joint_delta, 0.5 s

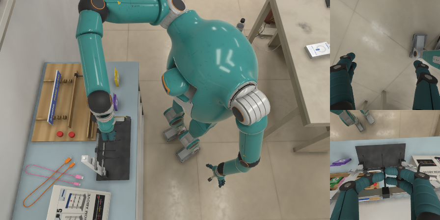R joints 124 35 -100 89 117 -69 11, 460 22 1036, 7 5 -100, 50 86 8, 0, tips 0 -10 130, 12 8 131, -12 8 131. L joints 4 30 -69 41 -154 12 -41, 31 364 351, 0 0 -100, 2 -100 0, 126, tips 0 75 145, 12 -74 147, -12 -74 147. Torso joints 480. Base. Camera 452 364 1916, -23 -33 -92, -85 53 3

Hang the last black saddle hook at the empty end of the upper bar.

R500500500500500500500515t500493500i500508500m500508500 B500500500
